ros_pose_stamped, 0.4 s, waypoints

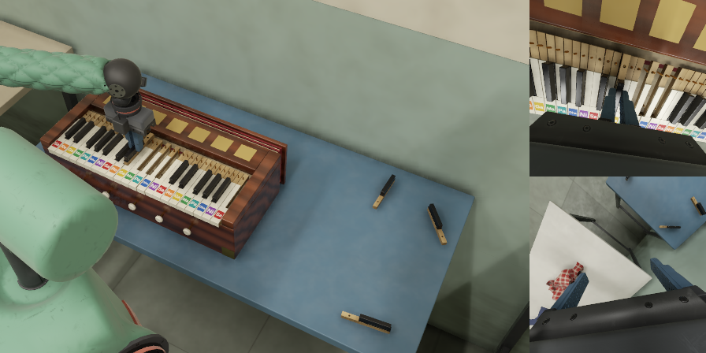R 809 -461 437, 0 0 -100, 35 94 0, 110. L 470 429 166, 0 0 -100, 32 -95 0, 9. Camera -18 -520 1243, 46 46 -76, 72 -69 1
right_pose: {position: {x: 0.8092, y: -0.4613, z: 0.4375}, orientation: {x: -0.177, y: -0.984, z: -0.001, w: 0.002}}
right_gripper: {position: 0.1100}
left_pose: {position: {x: 0.4701, y: 0.4293, z: 0.1664}, orientation: {x: 0.987, y: 0.160, z: -0.002, w: 0.000}}
left_gripper: {position: 0.0091}

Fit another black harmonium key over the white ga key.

right_pose: {position: {x: 0.8100, y: -0.4609, z: 0.4371}, orientation: {x: -0.177, y: -0.984, z: -0.002, w: 0.002}}
left_pose: {position: {x: 0.4697, y: 0.4285, z: 0.1574}, orientation: {x: 0.986, y: 0.164, z: -0.001, w: 0.000}}
left_gripper: {position: 0.0001}
